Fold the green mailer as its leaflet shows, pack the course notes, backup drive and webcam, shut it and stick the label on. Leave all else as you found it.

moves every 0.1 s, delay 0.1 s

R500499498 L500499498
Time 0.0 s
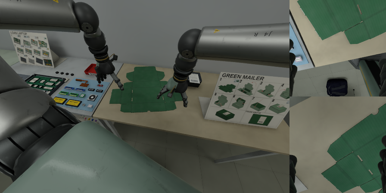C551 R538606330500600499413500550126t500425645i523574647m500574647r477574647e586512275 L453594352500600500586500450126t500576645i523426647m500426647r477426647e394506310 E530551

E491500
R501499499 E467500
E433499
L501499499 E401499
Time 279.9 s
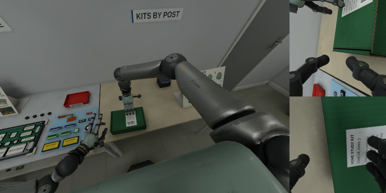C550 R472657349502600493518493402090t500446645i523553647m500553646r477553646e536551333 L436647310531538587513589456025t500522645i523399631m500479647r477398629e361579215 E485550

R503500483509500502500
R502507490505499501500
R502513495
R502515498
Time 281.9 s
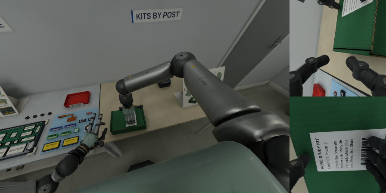C550 R474660337499600505518505402090t500446645i523553646m500553646r477553646e540553334 L436647311530538587513589456025t500522645i523399631m500479647r477398629e361579215 E485550

hold
Ri500500501m500500501r500500501
R502501500
R502485500
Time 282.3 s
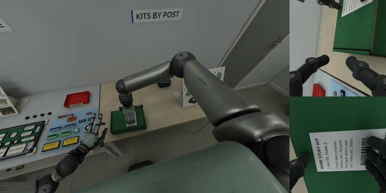C550 R474659336499600505519505402090t500445645i523553647m500553647r477553647e540552334 L436647310530538587513589456025t500522645i523399631m500479647r477398629e361579215 E485550

R505467500501500500500
R514458502499500500500
R525463503
R535472506499500500500
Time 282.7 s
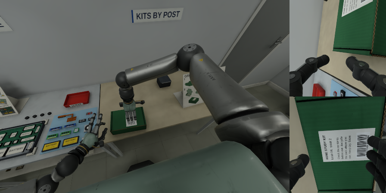C550 R480645338499600505519505402090t500445645i523553647m500553647r477553647e548543335 L436647310531538587513589456025t500522645i523399631m500479647r477398629e361579215 E485550

R540479508498500500500
R543482509e536478497
R543481508498501499500e534472494
R542481507497500499500e537480493
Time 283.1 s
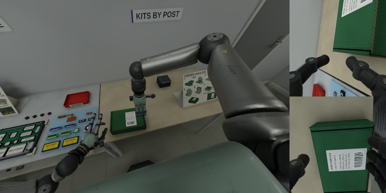C550 R497637341500600502518502402090t500445645i523553647m500553647r477553647e565534334 L436647310530538587513589456025t500522645i523399631m500479647r477398629e360579215 E485550

R539483507e536489493
R525490505499500500500
hold
R501500499
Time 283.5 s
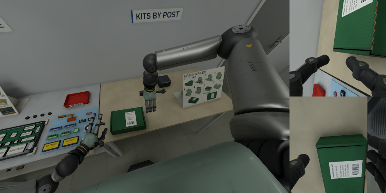C550 R508632344500600500518500402090t500445645i523553647m500553647r477553647e575531332 L436647310530538587513589456025t500522645i523399631m500479647r477398629e360579215 E485550

hold
hold
hold
R501499500
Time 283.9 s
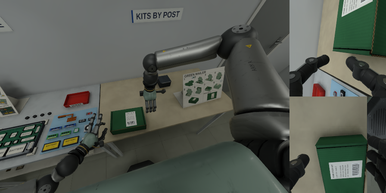C550 R508632344500600500518500402090t500445645i523553647m500553647r477553647e575531332 L436647310530538587513589456025t500522645i523399631m500479647r477398629e361579215 E485550

hold
hold
hold
hold
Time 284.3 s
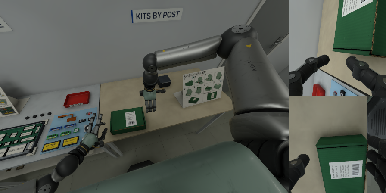C550 R508632344500600500518500402090t500445645i523553647m500553647r477553647e575531332 L436647310530538587513589456025t500522645i523399631m500479647r477398629e361579215 E485550

hold
hold
hold
hold
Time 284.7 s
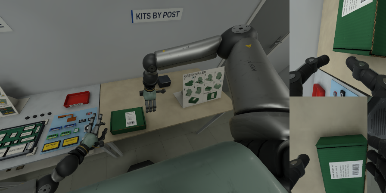C550 R508632344500600500518500402090t500445645i523553647m500553647r477553647e575531332 L436647310530538587513589456025t500522645i523399631m500479647r477398629e361579215 E485550

hold
hold
hold
hold
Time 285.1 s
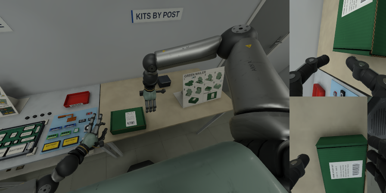C550 R508632344500600500518500402090t500445645i523553647m500553647r477553647e575531332 L436647310530538587513589456025t500522645i523399631m500479647r477398629e361579215 E485550

done
